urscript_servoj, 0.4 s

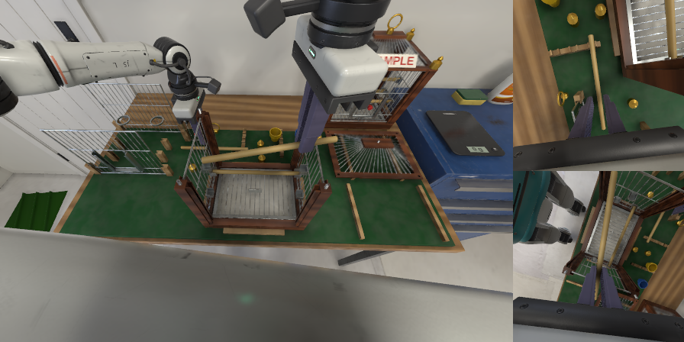R joints 125 21 -104 106 -59 83 -30, 374 -50 1097, 0 -1 -100, 95 31 0, 11. L joints 91 37 -106 76 -83 73 -49, 550 234 883, 0 -5 -100, -100 -5 0, 23. Torso joints 394. Base. Head 7 57. Camera 139 8 1350, 54 7 -84, 12 -99 0
servoj([2.1815, 0.3744, -1.8076, 1.8419, -1.0249, 1.4468, -0.5267]) # right
rq_move(234) # right
servoj([1.5876, 0.6412, -1.8545, 1.3247, -1.4526, 1.2779, -0.8550]) # left
rq_move(210) # left
set_torso([0.394])
set_base([0.000, 0.000, 0.0000])
set_head([0.1217, 0.9984])

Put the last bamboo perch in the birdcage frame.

servoj([2.1907, 0.2884, -1.8257, 1.8371, -1.0066, 1.3788, -0.2569]) # right
rq_move(254) # right
servoj([1.5883, 0.6421, -1.8550, 1.3275, -1.4545, 1.2763, -0.8518]) # left
set_base([0.000, 0.000, 0.0002])
set_head([0.1201, 0.9977])
